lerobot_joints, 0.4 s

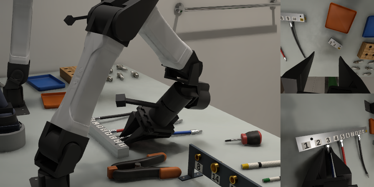R joints 21 30 104 61 54 5, 280 -104 819, -40 48 -78, -7 83 55, 19. L joints 12 7 89 84 91 10, 311 242 955, 0 2 -100, 4 100 2, 75. Camera -97 -1124 1278, 36 88 -30, 93 -37 2
{"right_j1.pos": 21.1, "right_j2.pos": 29.5, "right_j3.pos": 103.7, "right_j4.pos": 61.1, "right_j5.pos": 53.9, "right_j6.pos": 5.0, "right_grip.pos": 26, "left_j1.pos": 11.9, "left_j2.pos": 7.1, "left_j3.pos": 89.3, "left_j4.pos": 83.9, "left_j5.pos": 90.8, "left_j6.pos": 9.8, "left_grip.pos": 100}

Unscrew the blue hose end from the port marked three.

{"right_j1.pos": 36.1, "right_j2.pos": 35.3, "right_j3.pos": 87.4, "right_j4.pos": 75.9, "right_j5.pos": 85.9, "right_j6.pos": 32.0, "right_grip.pos": 26, "left_j1.pos": 11.9, "left_j2.pos": 7.1, "left_j3.pos": 89.3, "left_j4.pos": 83.9, "left_j5.pos": 90.8, "left_j6.pos": 9.8, "left_grip.pos": 100}
